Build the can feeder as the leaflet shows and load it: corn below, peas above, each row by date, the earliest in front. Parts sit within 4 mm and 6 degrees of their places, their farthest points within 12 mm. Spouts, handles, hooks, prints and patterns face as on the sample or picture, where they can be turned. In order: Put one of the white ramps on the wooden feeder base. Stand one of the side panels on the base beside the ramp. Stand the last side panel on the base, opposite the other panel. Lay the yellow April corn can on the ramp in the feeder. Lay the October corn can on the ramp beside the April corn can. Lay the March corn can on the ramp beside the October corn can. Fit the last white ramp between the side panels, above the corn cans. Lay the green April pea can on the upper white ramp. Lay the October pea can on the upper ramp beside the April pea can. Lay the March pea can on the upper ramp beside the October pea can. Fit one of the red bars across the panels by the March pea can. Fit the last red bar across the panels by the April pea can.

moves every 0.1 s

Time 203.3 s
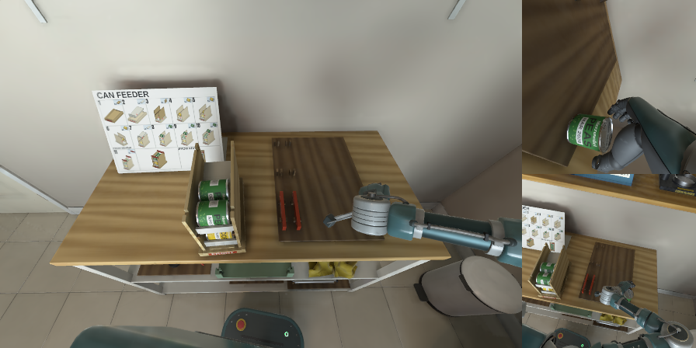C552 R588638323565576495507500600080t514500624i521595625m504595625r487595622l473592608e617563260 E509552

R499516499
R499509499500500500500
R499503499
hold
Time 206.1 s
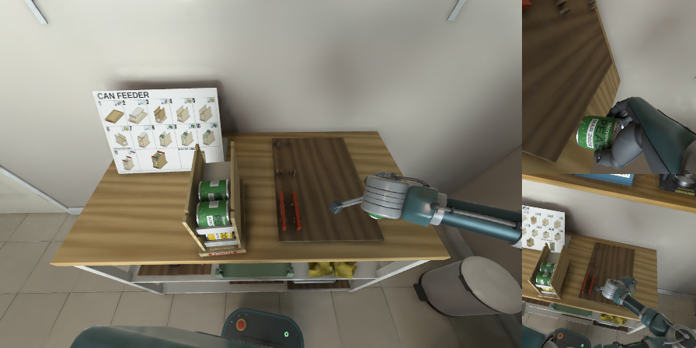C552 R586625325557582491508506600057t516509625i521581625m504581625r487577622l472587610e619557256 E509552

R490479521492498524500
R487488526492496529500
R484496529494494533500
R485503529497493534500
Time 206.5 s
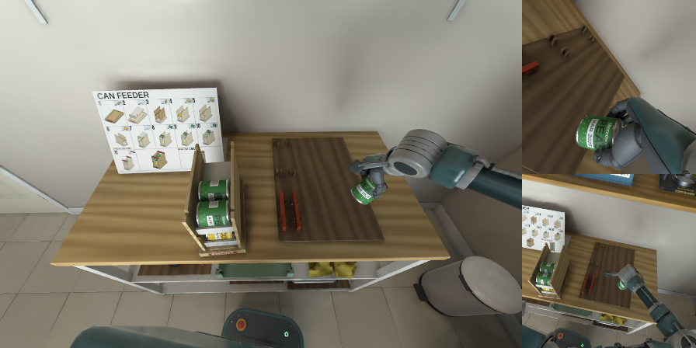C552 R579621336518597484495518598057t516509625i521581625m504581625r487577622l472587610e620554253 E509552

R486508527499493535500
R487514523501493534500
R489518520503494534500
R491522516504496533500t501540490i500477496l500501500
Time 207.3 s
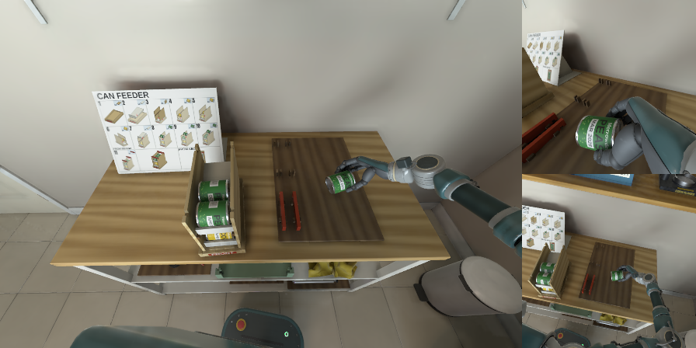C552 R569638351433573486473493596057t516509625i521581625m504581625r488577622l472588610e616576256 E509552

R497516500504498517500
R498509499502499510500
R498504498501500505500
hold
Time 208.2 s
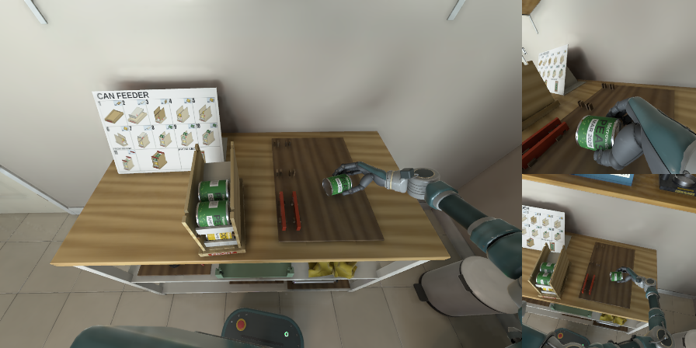C552 R568642351424564488473486595057t516509625i521581625m504581625r488577622l472588610e612586258 E509552

R497512499499499502500e491515505
R497511500e492512505
R498508500500500501500e493510504
R498505499e494509503
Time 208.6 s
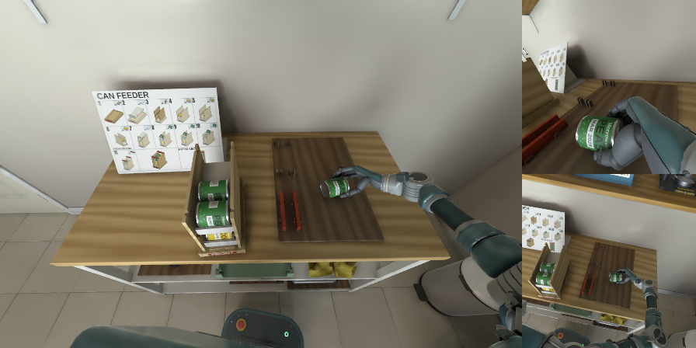C552 R567646351423562486473487595057t516509625i521581625m504581625r488577622l472588610e609591259 E509552

R499502499e497505502
R499500499e498504502
hold
hold
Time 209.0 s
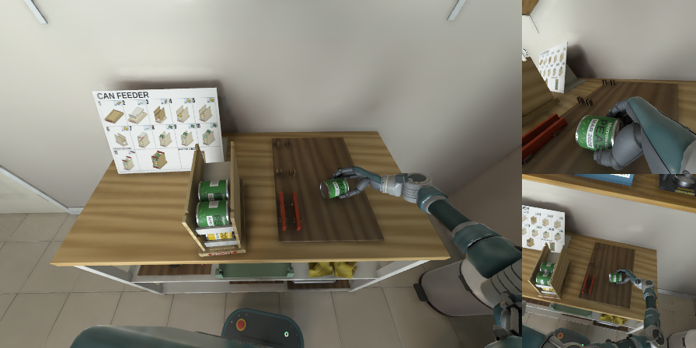C552 R567647351423562486473487595057t516509625i521581625m504581625r487577622l472588610e608593259 E509552

R499499499t500531494i499482497m500490498r500496499l500501500
Rt500511500i500494500m500497500r500499500
Rt500499500i500501500m500501500r500501500
Rt500499500i500501500m500501500r500501500l500501500
Rt500499500i500502500m500502500r500502500l500502499
R499499499500499499500t500499500i500502500m500502500r500503500l500503499e497504500
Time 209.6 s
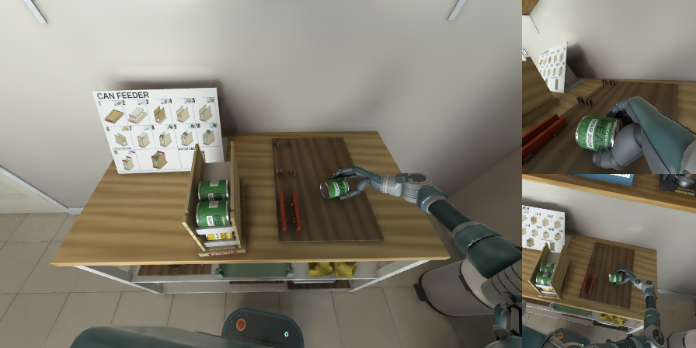C552 R567647351423562486472487595062t516506625i521584625m504583626r487579622l472589609e608593259 E509552

R497498499498500495500t500495500i500506500m500505500r500507500l500506498e500501499
R495497499496501490500t500494500i500509500m500508500r500512500l500509497
R492496499494501483500t500496500i500506500m500506500
R489497499492500476500t499499500i500502500l500503499
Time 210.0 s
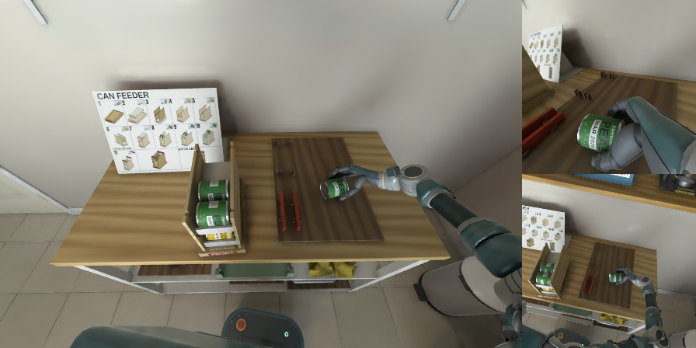C552 R566647351432572483472496596075t516501625i521592626m504590626r487590622l473596607e610589258 E509552

R487497500491498471500t499501500l500501500
R486496500490497470500l500499501
R486497500490496470500l500497501
R486498499490494470500l500497501
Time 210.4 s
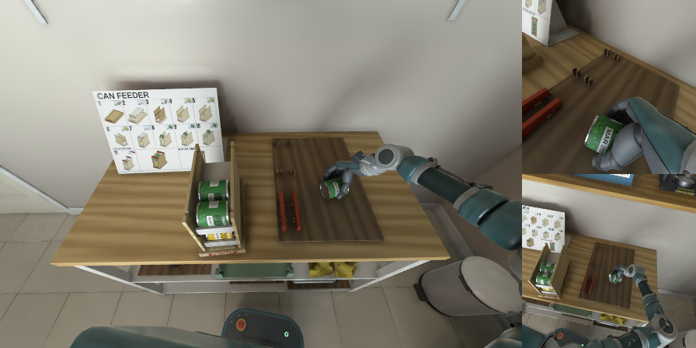C552 R562647350474591467472525593074t515502625i521591626m504591626r487591622l473594607e611577267 E509552

R487499499490492471500e482481536
R488499499490492473500l500498501e478483537
R491499500493494479500
R494499499496495487500l499500500
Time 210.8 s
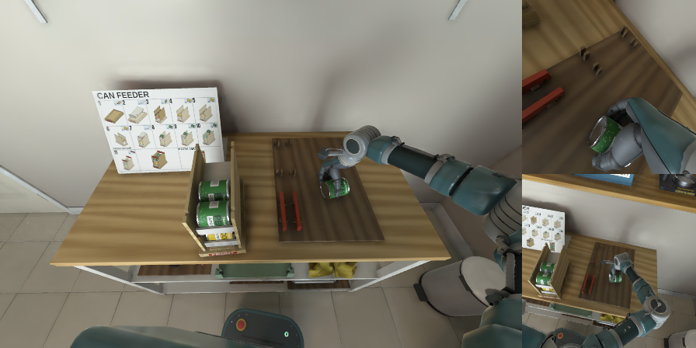C552 R560647350508590456475544586074t515502625i521591626m504591626r487592622l473592608e603569281 E509552

R497499498498497494500l500501500
R498500499499499498500
hold
hold
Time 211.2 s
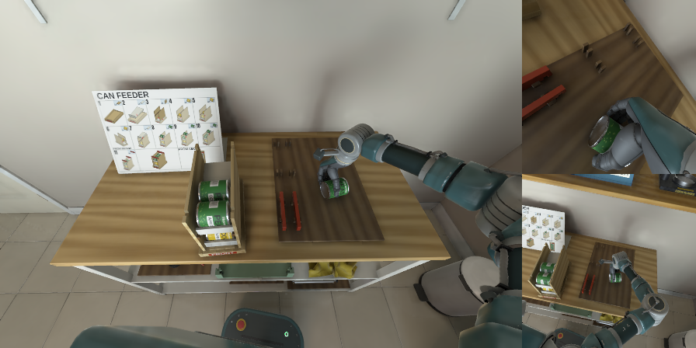C552 R559647350514588454476548584074t515502625i521591626m504591626r487592622l473593608e601569283 E509552

R499499499
hold
R500499498t500503500i500496500m500495500r500495500l500492501
R501499498
Rt500503500i500496500m500495500r500495500l500493501
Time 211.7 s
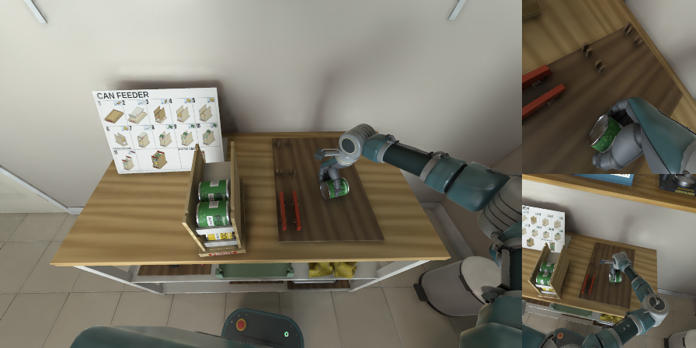C552 R560646349514588454476547585068t515504625i521588626m504587626r487587622l473586609e602569283 E509552

R500499499t500503500i500496500m500495500r500495500l500494500
R499499499t500503500i500496500m500495500r500495500l500494500
Rt500504500i500496500m500495500r500495500l500495500
Rt500499500i500495500m500499500r500495500l500495500
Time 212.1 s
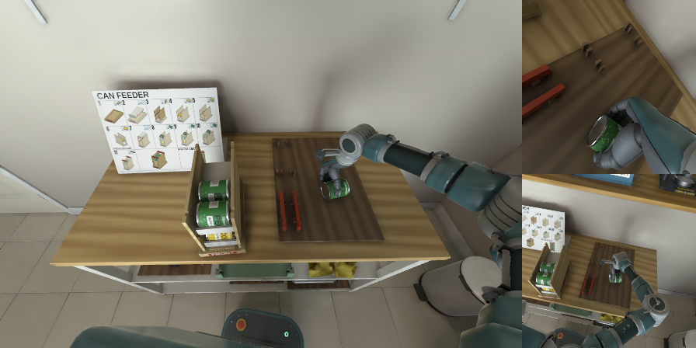C552 R560646349514588454476548585061t515507625i521583626m504582626r487582622l473579609e602569283 E509552

Ri500495500r500495500l500494500
Ri500501500r500500499l500499500
Rt501516499i500495499m500496499r500499500l500503500
Rt502531496i499487498m500492498r500496500
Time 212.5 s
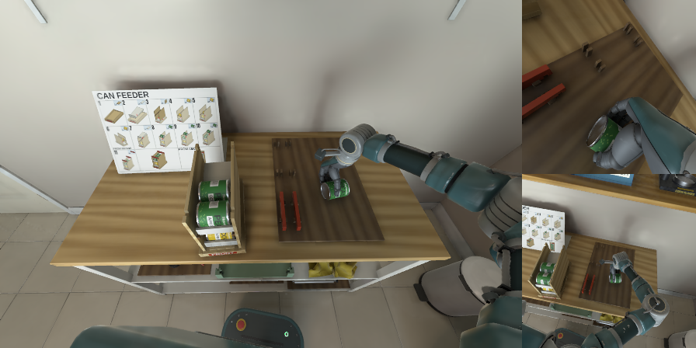C552 R560646349514588454476547585059t515507625i521582625m504582625r487581622l473577609e602569283 E509552

Rt503540492i499480497m500489498r500494500
R499497499m500489498
R499494499t501540491i500476496m501486497r501493499l500497500
R497486500500500499500m501485497
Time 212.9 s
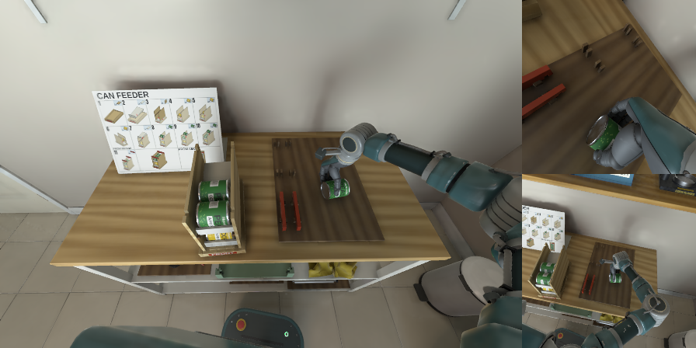C552 R560645349514588454476548584057t516509625i521581625m504581625r487580622l473577609e602568282 E509552

R494476500m501486497l500498500
R488466499500501499500i499477496
R482459499e497480507
R472455500499502500500
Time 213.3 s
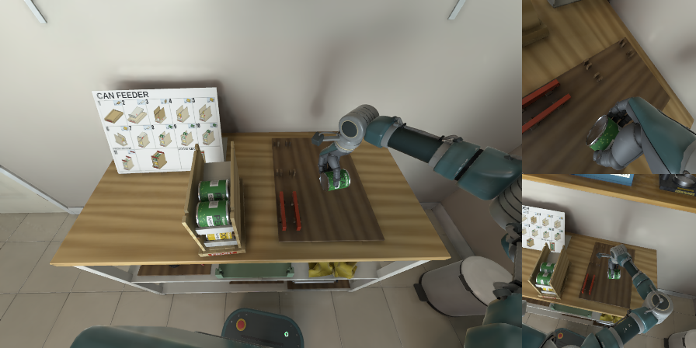C552 R555630350514588454477548585057t516509625i521581625m504580625r488579622l473576609e602562284 E509552

R462455500499502500500
R454457499500502499500
R450460499500502499500
R449463499500502499500
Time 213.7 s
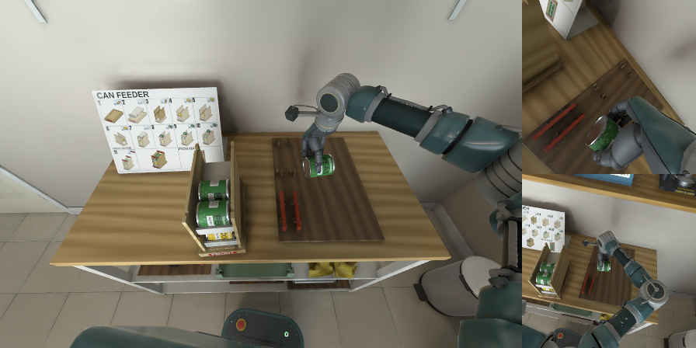C552 R536612349513588454481548585057t516509625i521581625m504580625r488579622l473576609e595555291 E509552

R448464499500502500500e472482521
R447465499501502500500t500541490i500478496e467480522
R446466499501502499500e464481521
R445469498501502499500e461484520
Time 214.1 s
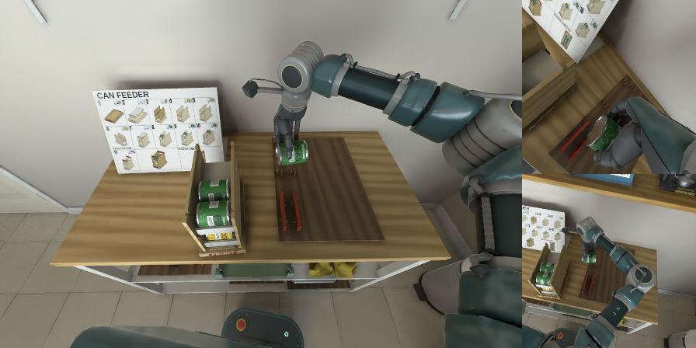C552 R513598349513588454484547587057t516509625i521581625m504580625r488579622l473576609e582547300 E509552

R444470498501502500500e459485518
R443474498501502500500e456486516
R441477499502503500500e452486514
R440483500501503500500e448489512
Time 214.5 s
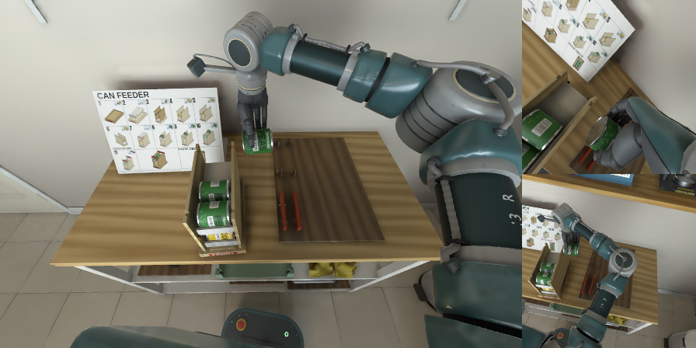C552 R489588349511589456487545588057t516509625i521581625m504580625r488579622l473576609e563540307 E509552

R440489501500503500500e446495509
R443497501499504501500t499540490e447499506
R450504502498504502500e453504503
R462506502498503502500e463506501
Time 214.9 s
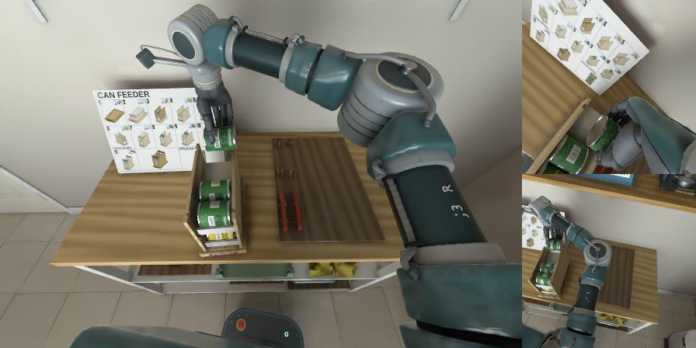C552 R467587350508588453491547588057t515509624i521581625m504580625r488580622l473576609e541539310 E509552

R475506501499502502500
R487504500
R495501499500501501500
hold
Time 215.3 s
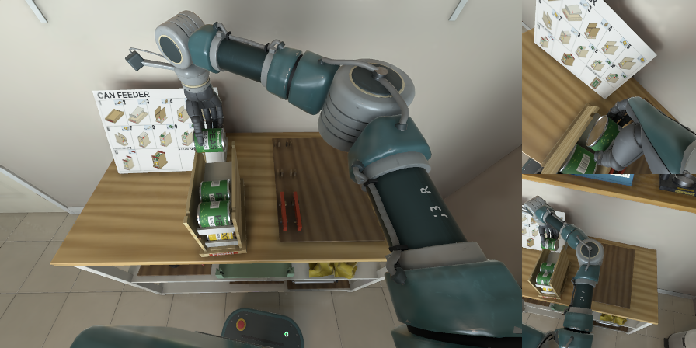C552 R461589351505588452492548587057t514509624i521581625m504580625r488580622l473576609e534541310 E509552

hold
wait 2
Rt502540491
R501500498
R502500498
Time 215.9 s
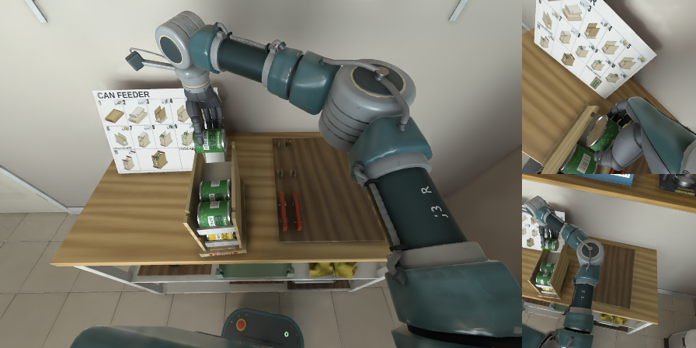C552 R461589350505588452492548587057t515509624i521581625m504580625r488580622l473576609e534541310 E509552

hold
hold
hold
R500503498500499499500
R500509497501498498500
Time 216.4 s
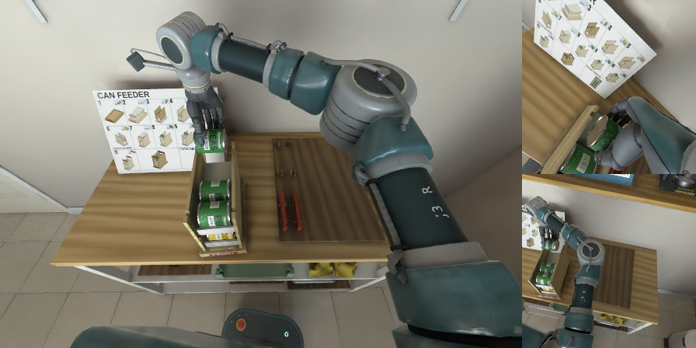C552 R462589351505588452492548587057t515509624i521581625m504580625r488580622l473576609e535541311 E509552

R500519497501498498500
R500527497501498499500
R500532497
R500532497e501516502
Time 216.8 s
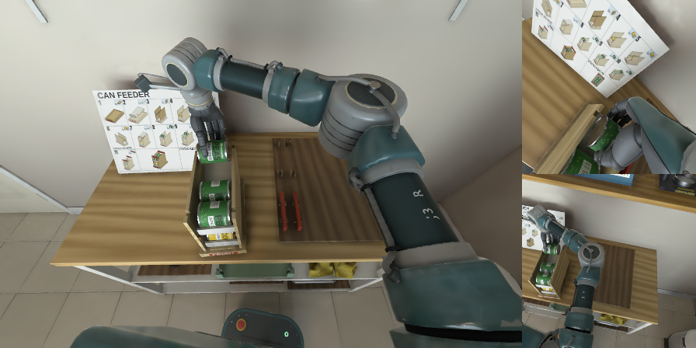C552 R462600350509588454490547588057t515509624i521581625m504580625r488580622l473576609e535547311 E509552

R501527497e499512502
R500521497
R500516497
R500511498e499513501
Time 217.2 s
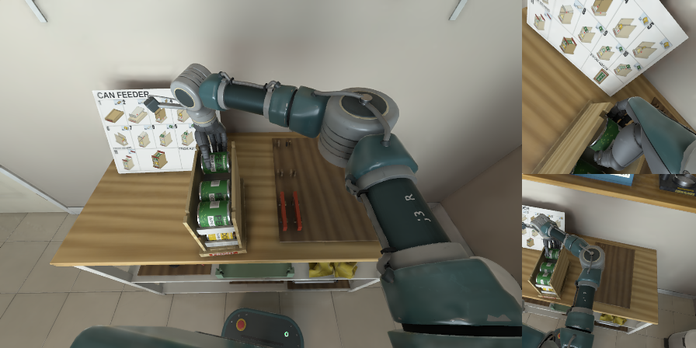C552 R462610349509588454490547588057t515509624i521581625m504580625r488580622l473576609e536551312 E509552

R500507498500500499500e499512500
R500505498e499509500
Re499505500
hold
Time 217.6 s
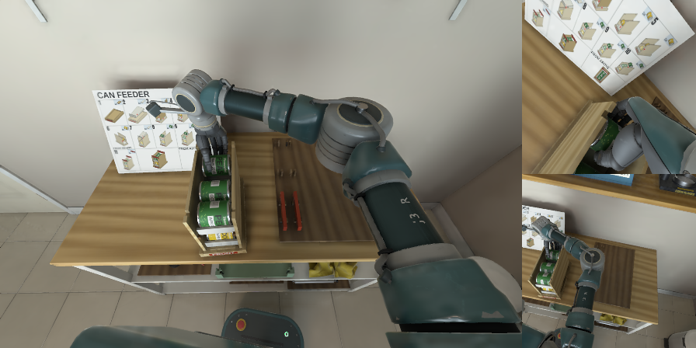C552 R462612349509588454490547588057t515508624i521580625m504580625r488580622l473576609e536554312 E509552

hold
Rt503541490
Rt502531495i499484498m500490498r500495499
Rt500511500i500494500m500497500r500498500
Rt500499500i500501500m500501500r500501500
Ri500501500m500501500r500502500l500502500
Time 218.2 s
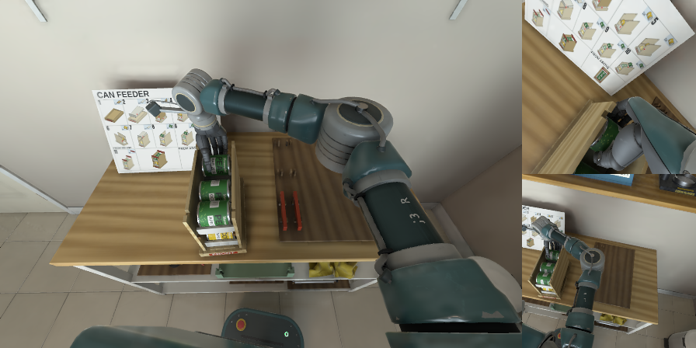C552 R462612349509588454490547588061t515506624i521582626m504581626r487580622l473576609e536554312 E509552

Rt500499500i500502500m500502500r500503500l500503500
Rt500499500i500502500m500503500r500503500l500504500
Rt500496500i500505500m500505500r500506500l500507500
Rt500495500i500507500m500507500r500508500l500512499
Rt500498500i500505500r500506500
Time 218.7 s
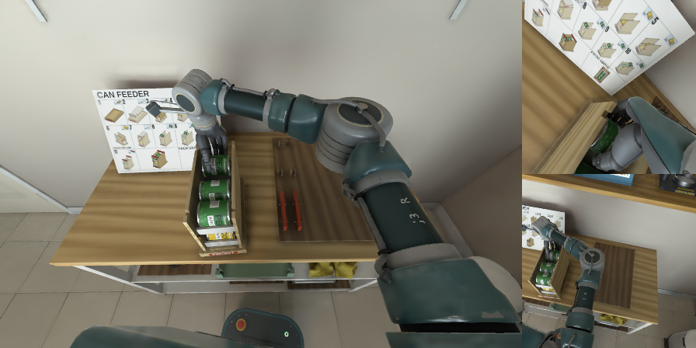C552 R462612349509588454490547588070t515502624i521587626m504587626r487587622l473585609e536554312 E509552

Rt500501500
R500500498t500503500
R500500497
R500500495
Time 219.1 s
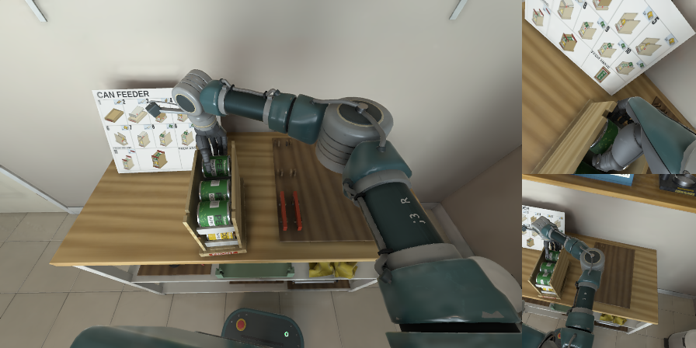C552 R462612348509588454490547588072t515503624i521589626m504590626r487590622l473591608e536554312 E509552

R500500491
R501500489
R501500490
R501500492
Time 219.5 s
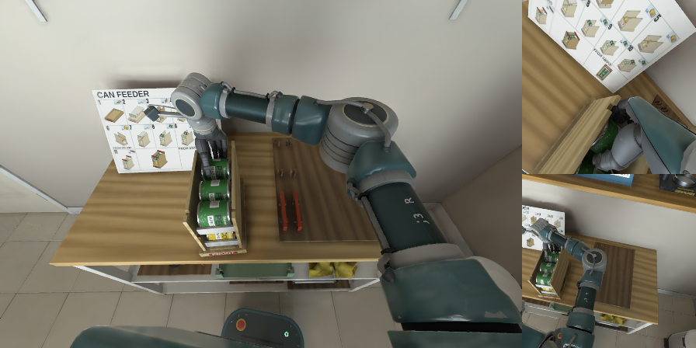C552 R462612345509588454490547588071t515504624i521589626m504590626r487590622l473591608e538555312 E509552

R500500494
R500500495
R500500496
hold
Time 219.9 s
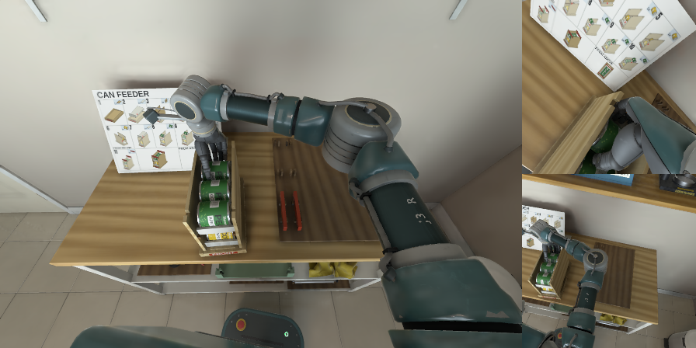C552 R462612343509588454490547588071t515504624i521589626m504590626r487590622l473591608e539555312 E509552

hold
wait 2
R500499499
R500498499
R500496499
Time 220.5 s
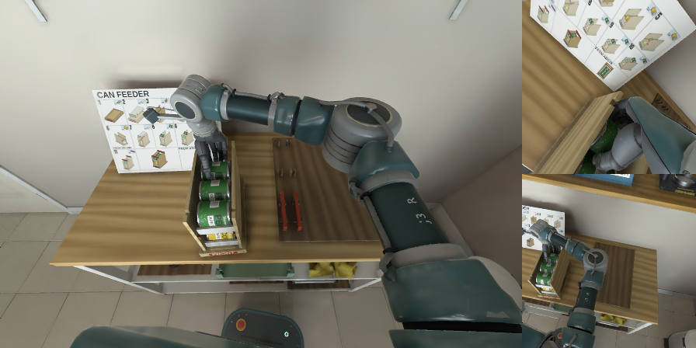C552 R463612343509588454490547588071t515504624i521589626m504590626r487590622l473591608e539555312 E509552

R499495499
R499493500
R499489501
R500480502
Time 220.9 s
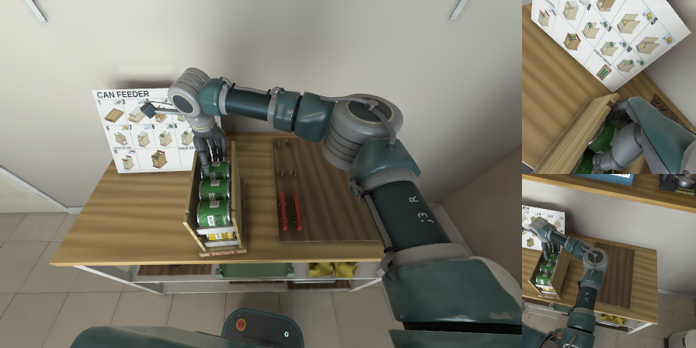C552 R462608344509588454490547588071t515504624i521589626m504590626r487590622l473591608e539553312 E509552

R500472501
R500467499
R500467497
R500473496
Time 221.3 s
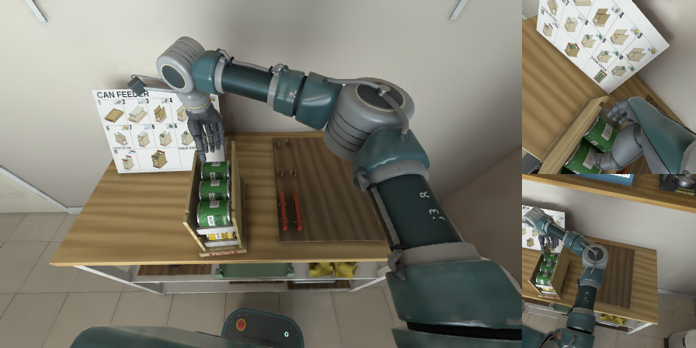C552 R462595344509588454490547588071t515504624i521589626m504590626r487590622l473591608e538547312 E509552

R500482496e499487499
R500491497e501492499
hold
R500500499
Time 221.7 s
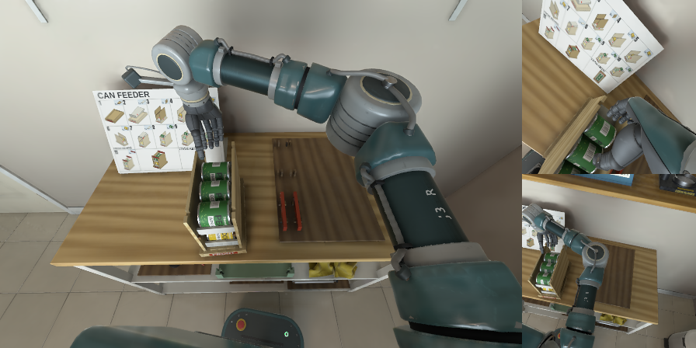C552 R463592343509588454490547588071t515504624i521589626m504590626r487590622l473591608e538544311 E509552

hold
Rl501497501
Rt500499500i500503500m500501500r500499500
Rt500494500i501508500m501505500r500484497l501493502
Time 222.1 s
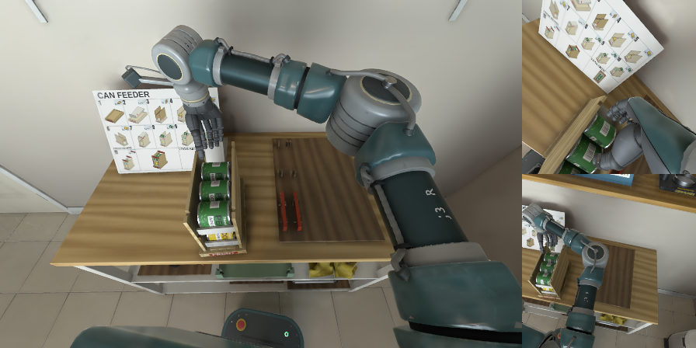C552 R463592343509588454490547588073t515503624i521591626m504590626r487589622l474588609e538544311 E509552

Rt500488500i502512500m501511500r501459479l503470498
Rt500486499i502510500m502514500r502454455l506451477
Ri501507498m502511499r502471452l505460455
Ri501504499r501491471l502483458
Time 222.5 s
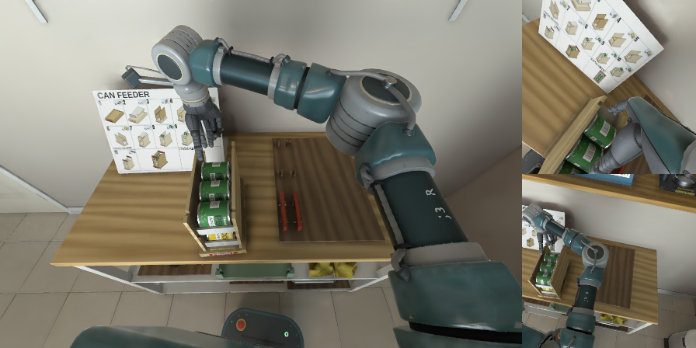C552 R463592343509588454490547588096t515489623i523602625m506604626r489540579l479538586e538544311 E509552

Rm500502500r501499491
Rr501500498l500503492
Ri500502499r500500498l500501497
Rr500501496l500500497
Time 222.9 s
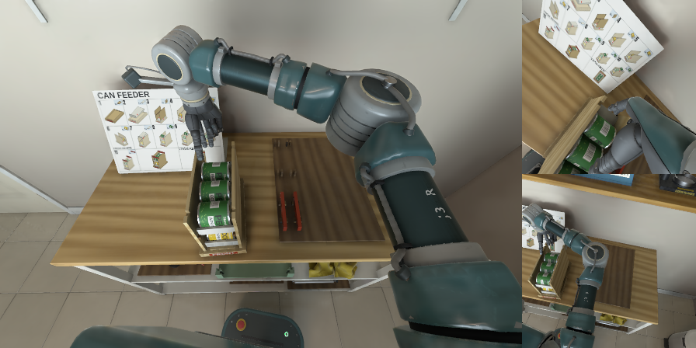C552 R463592343509588454490547588096t515488623i524603625m506606625r490540569l479539561e538544311 E509552

hold
Rt500502501i500501500
R503499499501497500500t500511502i500496500m500494500
R509497498502494501500t500516501i500491500m500488500
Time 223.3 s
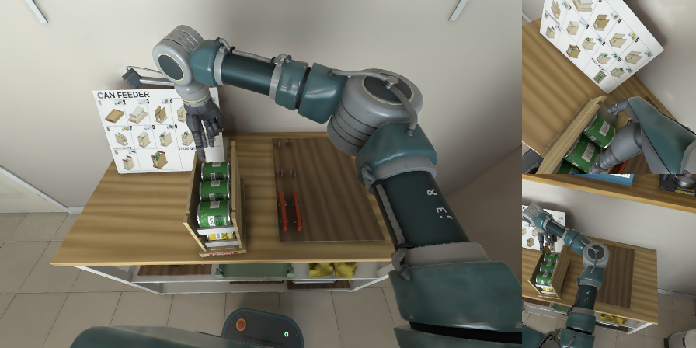C552 R464592343511588455488546588092t515493624i523599626m506603626r490540566l478539560e539544311 E509552

R520495496504487502500t500512501i500489500m500489500
R532494494506480503500t500507500i500490500m500489500
R542496492507474504500i500490500m500488500
R548499490508469506500t500501498i500490500m500488500
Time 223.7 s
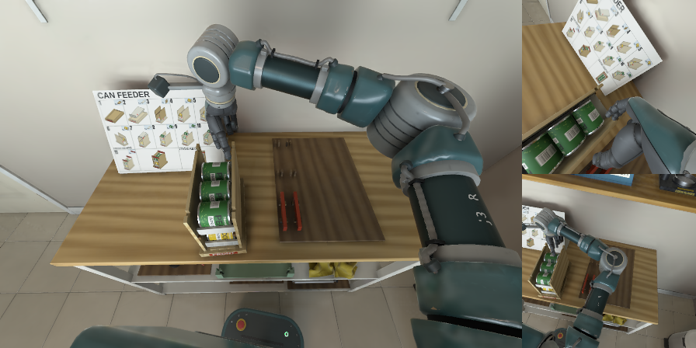C552 R478590341519593467458538583067t515504625i523585626m506587626r490540566l478539560e555545310 E509552

R549508489507466507500t500507499i500490499m500488499
R548518488507467507500t500510500i500489500m500488500e563525478
R544529488506469507500t500511500i500495500m500490500
R539538488504470507500t500511500i500495500m500495500
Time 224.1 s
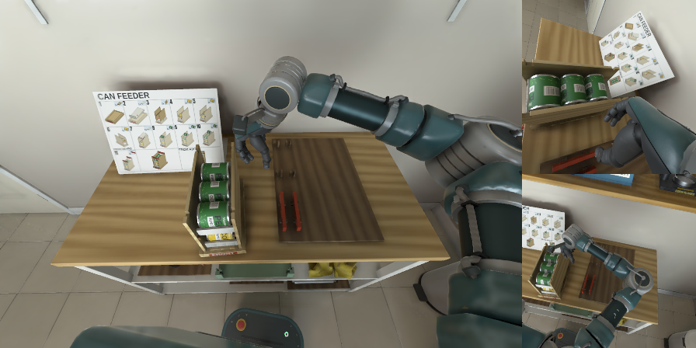C552 R498600337519597486420524555044t515515625i523574626m506573625r490540566l478539560e581556301 E509552

R535546489503473507500t500502500i500498500m500499500
R531550490503475507500t500508499i500492499m500494499r500500499l501501499
R528552489503477507500t500501500i500498500m500499500r500499500l501500500e528531471
R525554489503478507500t500502500
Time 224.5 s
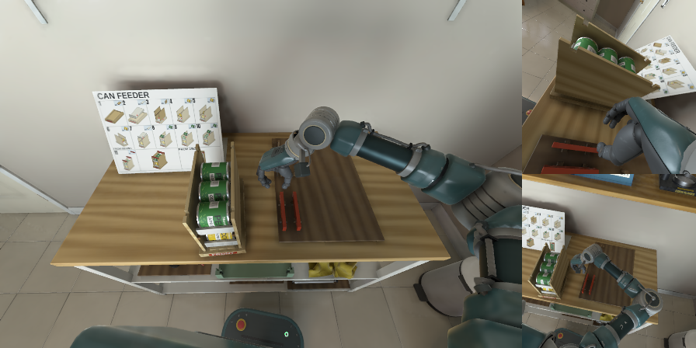C552 R511621333512599495404513524034t515521624i523569625m506570625r490540566l479539559e596570288 E509552

R522551491503480507500t501512498i500496499m500496499r500500499l500500499
R517546493503483506500t500502500i500501500m500501500r500501500l500501500
R512536495502487505500
R506525496501491504500t499496501r500500501l500500501
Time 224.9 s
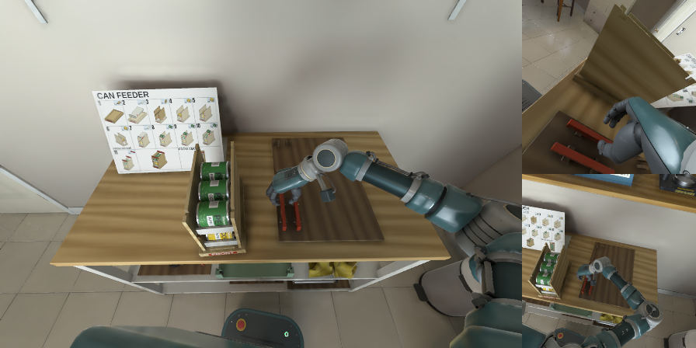C552 R517639331503600500400503501032t515524624i523570625m506571625r490541566l479540559e600581280 E509552

R502513498501495502500
hold
hold
R499499499
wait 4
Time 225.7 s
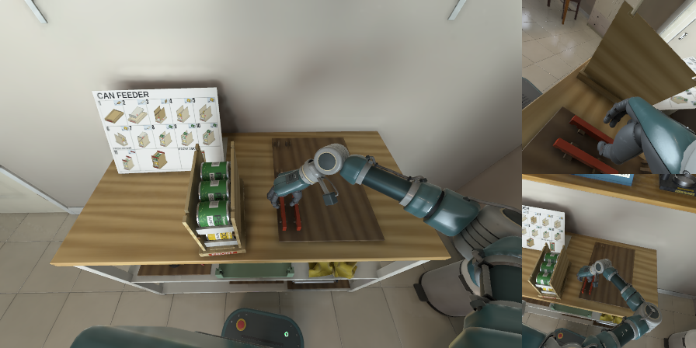C552 R518641331502600501400502498033t515523624i523571625m506571625r490540566l479539560e601583279 E509552

R498504499t500504500i500497500m500497500
R497509498500499500500t500505500i500495500m500496500
R497515498499499501500m500496500
R498519498t500507498i500497499m500498499r500500499l500500499
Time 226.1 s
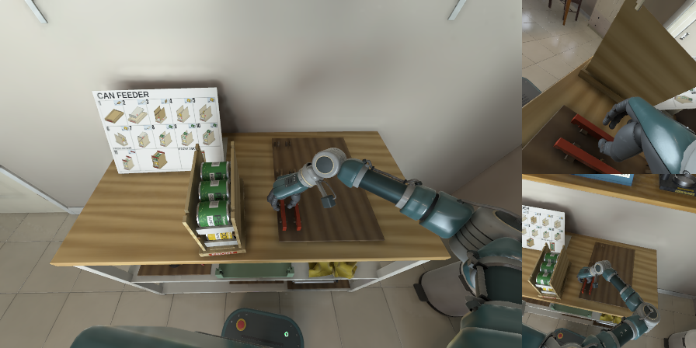C552 R517645330501600500400501498025t515527624i523566625m506567625r490540566l479539560e600585279 E509552

R498516498t500501500i500499500m500499500r499500500l501500500
R498510499t500499500l501500500
hold
R499501499
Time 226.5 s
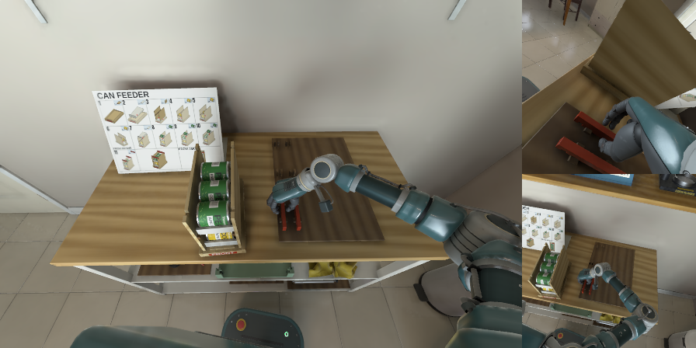C552 R517650330501600500400501497023t515528624i523565625m506567625r490540566l479539560e599588278 E509552

Rr501500500
hold
Rt500502500i500497500m500498500
Rt500504500i500495500m500496500
Ri500495500m500496500
Rt500504500i500495500m500496500
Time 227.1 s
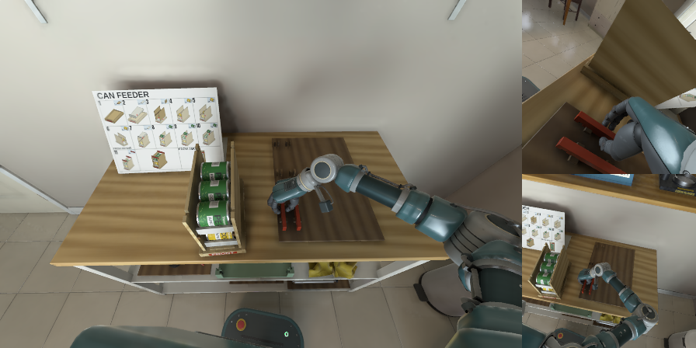C552 R517650330501600500400501497016t515531624i523561625m506563625r491540566l479539560e599588278 E509552

Rt500503500i500495500m500496500
Rt500503500i500495500m500496500
Rt500504500i500494500m500496500
Rt500499500i500499499m500495500
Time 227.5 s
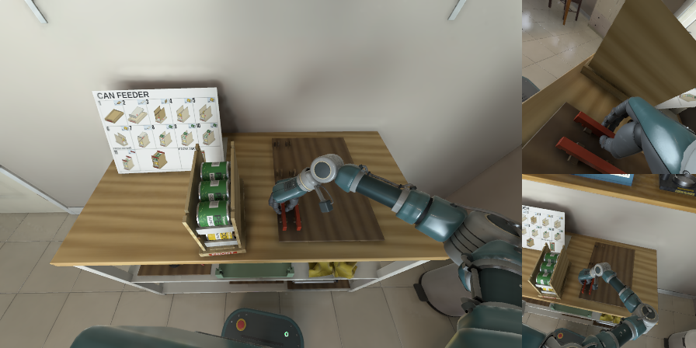C552 R517650330501600500400501498009t515533624i524557626m506558625r491540566l479539560e599588278 E509552

Ri500500499m500495500
Rt500504499i499495499m500500499
Rt501512497i499492498m500498498r500500498l500500499
Rt501518495i498490497m500495497r500500497l500500497
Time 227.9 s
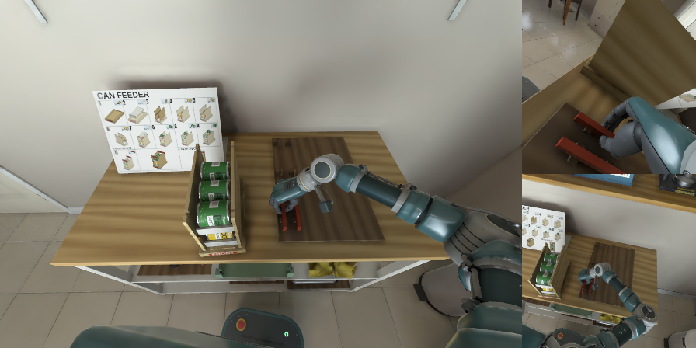C552 R517650330501600500400501497008t515534624i524556626m506557625r491540566l479539559e599588278 E509552

Rt502519494i498489496m500493497
R499497499r500500497l501500497
R498493499t502517494i497488496r499500497e501494502
R497485500500501500500l500500498
